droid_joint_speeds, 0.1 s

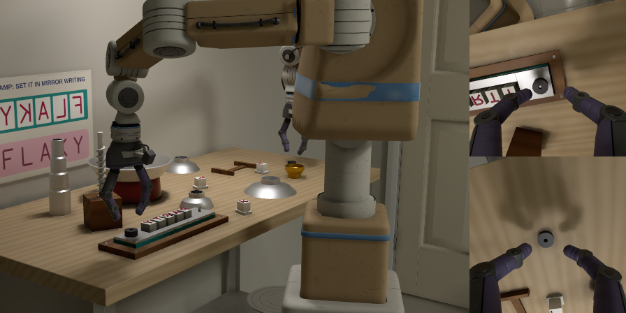R joints 89 92 -124 67 -57 13 -69, 167 -698 833, 0 0 -100, -74 67 0, 41, tips 0 -29 146, 0 29 146. L joints 90 12 -111 72 -69 6 26, 442 172 867, 0 0 -100, 58 81 0, 41, tips 0 29 146, 0 -28 146. Torso joints 540. Base. Camera 19 1517 1280, 15 -97 -21, -99 -15 1

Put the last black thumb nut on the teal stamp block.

[-0.36, -0.29, -0.28, -0.13, 0.58, 0.23, 0.35, 0.69, 0.000, 0.013, 0.000, 0.000, -0.019, 0.000, 0.00, 0.00, 0.00, 0.01, 0.00, 0.00, 0.00, 0.68, 0.000, 0.000, 0.000, 0.000, 0.000, 0.000, 0.000, 0.000, 0.000, 0.00]
